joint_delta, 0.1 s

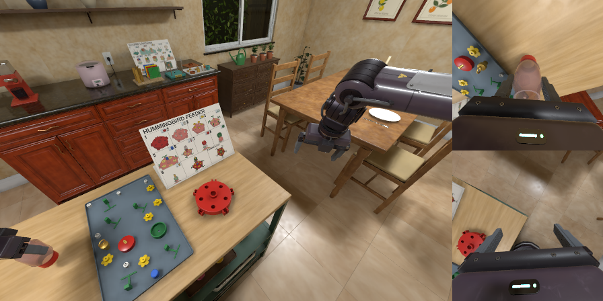R joints 133 52 -131 99 -73 8 154, 548 -339 284, 27 -11 -96, -38 -92 0, 110. L joints 110 108 -115 101 -71 -5 82, 356 555 125, 25 0 -97, 0 100 0, 57. Torso joints 780. Base. Camera 137 -4 679, 75 -5 -66, -7 -100 0

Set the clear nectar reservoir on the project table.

R499499500498501500500500 L477510468488553501475497 B500500500
